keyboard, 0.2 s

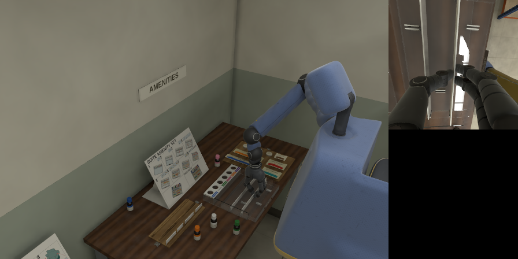R 336 1321 1515, 7 100 -3, 83 -8 -55, 0, tips 0 -9 176, 15 10 178, -15 10 178. Base. Camera 1365, 0 52 86, 100 0 0

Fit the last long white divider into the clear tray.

> f1
